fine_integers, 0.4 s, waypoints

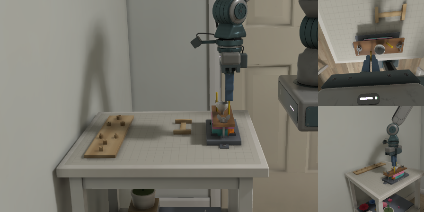R 360 241 937, 1 1 -100, 0 -100 -1, 4. Base. Camera 439 1438 1242, 9 -96 -26, -100 -8 -4
36021,24146,93709,-31303,-33,-140,426,0,0,0

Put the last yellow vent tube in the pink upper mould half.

36028,24171,92877,-31304,-34,-139,626,5,0,-2
